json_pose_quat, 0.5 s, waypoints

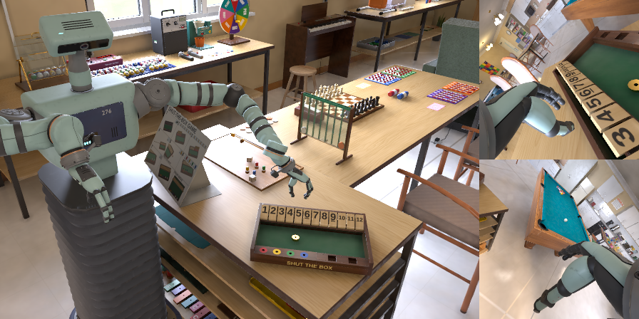R 433 -173 382, 0 0 -100, 100 0 0, 81, tips 13 -10 103, 20 89 104, 5 90 105. L 485 544 114, 1 0 -100, -74 -67 -1, 33, tips 13 -16 104, 20 -62 106, 6 -62 105. Base. Camera 1237 -462 973, -63 59 -50, 68 74 1
{"right": {"position": [0.433, -0.173, 0.382], "rotation": [0.001, -0.707, -0.707, 0.001], "gripper": 0.081, "thumb": [0.013, -0.010, 0.103], "index": [0.020, 0.089, 0.104], "middle": [0.005, 0.090, 0.105]}, "left": {"position": [0.485, 0.544, 0.114], "rotation": [0.002, -0.914, 0.405, -0.005], "gripper": 0.033, "thumb": [0.013, -0.016, 0.104], "index": [0.020, -0.062, 0.106], "middle": [0.006, -0.062, 0.105]}, "base": [0.000, 0.000, 0.000]}

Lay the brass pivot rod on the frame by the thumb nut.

{"left": {"position": [0.343, 0.681, 0.113], "rotation": [0.001, -0.981, 0.196, 0.000], "index": [0.020, -0.062, 0.105]}}
